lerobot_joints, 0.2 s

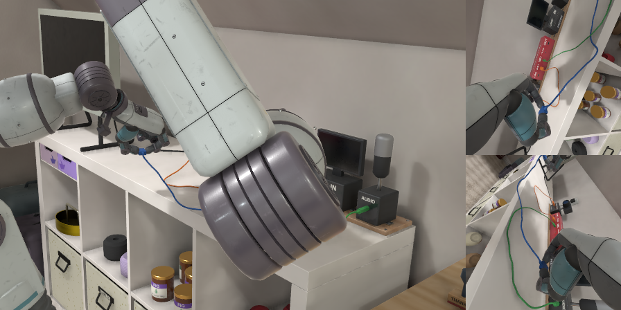R joints 5 47 -27 122 16 -41 -21, 522 -230 70, 51 -26 -82, 50 86 5, 5, tips 24 40 133, 27 74 136, 9 56 78. L joints -3 23 -24 132 -20 -70 -3, 461 192 111, 29 49 -82, -89 45 -4, 5, tips 24 -40 133, 27 -74 135, 9 -56 79. Torso joints 544. Camera -396 -849 493, 73 63 -28, 66 -75 3
{"right_j1.pos": 5.2, "right_j2.pos": 47.0, "right_j3.pos": -26.8, "right_j4.pos": 121.6, "right_j5.pos": 16.4, "right_j6.pos": -40.6, "right_j7.pos": -21.5, "right_grip.pos": 4, "right_thumb_x.pos": 24.1, "right_thumb_y.pos": 39.6, "right_thumb_z.pos": 133.2, "right_index_x.pos": 27.4, "right_index_y.pos": 74.1, "right_index_z.pos": 135.6, "right_middle_x.pos": 8.8, "right_middle_y.pos": 55.8, "right_middle_z.pos": 78.0, "left_j1.pos": -2.5, "left_j2.pos": 23.3, "left_j3.pos": -23.9, "left_j4.pos": 132.2, "left_j5.pos": -20.1, "left_j6.pos": -70.0, "left_j7.pos": -2.7, "left_grip.pos": 4, "left_thumb_x.pos": 24.4, "left_thumb_y.pos": -39.6, "left_thumb_z.pos": 132.6, "left_index_x.pos": 27.4, "left_index_y.pos": -74.1, "left_index_z.pos": 135.2, "left_middle_x.pos": 8.7, "left_middle_y.pos": -55.6, "left_middle_z.pos": 78.8, "t1.pos": 544.3}

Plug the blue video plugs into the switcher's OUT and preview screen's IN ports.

{"right_j1.pos": 7.4, "right_j2.pos": 50.0, "right_j3.pos": -28.7, "right_j4.pos": 120.7, "right_j5.pos": 20.9, "right_j6.pos": -38.3, "right_j7.pos": -23.7, "right_grip.pos": 0, "right_thumb_x.pos": 25.2, "right_thumb_y.pos": 48.2, "right_thumb_z.pos": 129.6, "right_index_x.pos": 28.6, "right_index_y.pos": 65.8, "right_index_z.pos": 131.8, "right_middle_x.pos": 8.8, "right_middle_y.pos": 55.5, "right_middle_z.pos": 78.2, "left_j1.pos": 0.6, "left_j2.pos": 25.8, "left_j3.pos": -27.4, "left_j4.pos": 131.5, "left_j5.pos": -13.8, "left_j6.pos": -66.3, "left_j7.pos": -7.4, "left_grip.pos": 0, "left_thumb_x.pos": 26.3, "left_thumb_y.pos": -53.6, "left_thumb_z.pos": 126.6, "left_index_x.pos": 29.3, "left_index_y.pos": -60.6, "left_index_z.pos": 127.7, "left_middle_x.pos": 8.8, "left_middle_y.pos": -55.3, "left_middle_z.pos": 78.1, "t1.pos": 544.4}
